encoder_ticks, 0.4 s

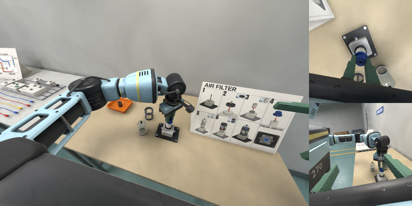R joints 34 43 17 125 -51 79 -40, 342 -230 1226, 6 100 -7, 99 -5 9, 110. L joints 100 16 -87 87 -96 91 -58, 492 38 986, 1 1 -100, -78 63 0, 21. Torso joints 480. Base. Head 15 42. Camera 141 23 1409, 71 20 -67, 26 -96 0
2440,2535,2237,3469,1465,2943,1598,110,3191,2231,1058,3035,955,3088,1384,21,480,0,0,2048,2222,2528

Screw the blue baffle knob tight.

2439,2535,2238,3469,1466,2944,1598,110,3200,2227,1047,3030,969,3076,827,0,480,0,0,2048,2221,2528
